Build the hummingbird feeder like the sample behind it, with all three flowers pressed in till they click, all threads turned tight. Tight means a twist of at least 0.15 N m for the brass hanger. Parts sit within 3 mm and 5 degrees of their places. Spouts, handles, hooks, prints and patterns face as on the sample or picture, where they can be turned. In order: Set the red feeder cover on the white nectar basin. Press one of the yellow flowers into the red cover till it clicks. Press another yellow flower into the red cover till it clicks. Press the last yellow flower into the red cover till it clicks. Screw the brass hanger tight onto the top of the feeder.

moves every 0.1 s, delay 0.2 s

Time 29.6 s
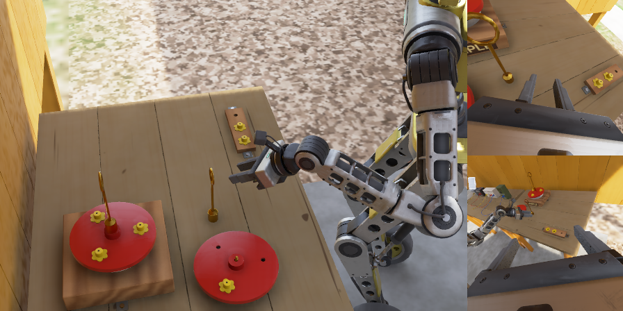C544 R553668588440547435428504569110e598700665 L504738489429561535545501589034e608726444

L505501558500513500500
L505502557501513500500
L505502557501512500500
L505502556500512500500
L504502551500511500500
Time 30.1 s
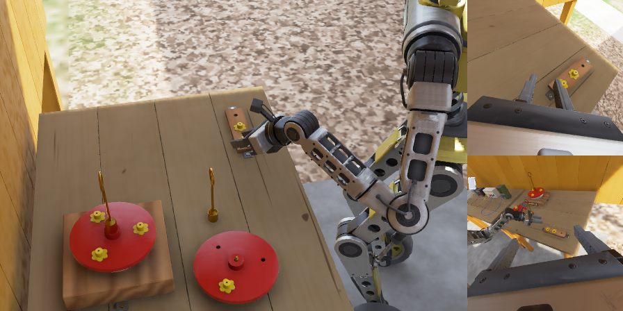C544 R553668588440547435428504569110e598700665 L506739520439561550564500577034e594730450

L504501543500510500500
L503501530500507500500
L502500517500504500500
L501500508501502500500
L500501504
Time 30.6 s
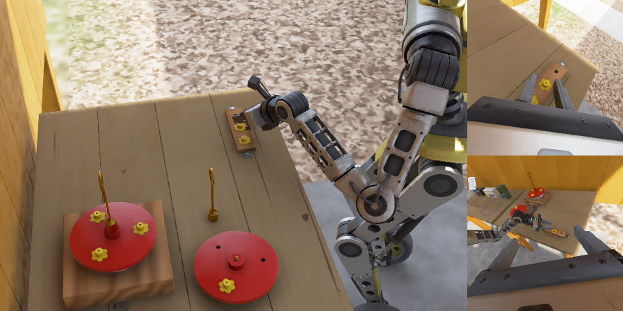C544 R553668588440547435428504569110e598700665 L508740542448562559576500565034e582735461

hold
L500500500
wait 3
L500503501
L499507502500500500494
L498513504
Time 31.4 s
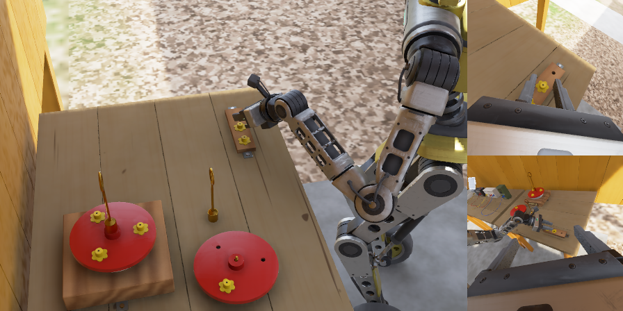C544 R553668588440547435428504569110e598701665 L508740543449561561576500565034e582735463

L497516504
L497518504
L497516504
L498512503
L499506501
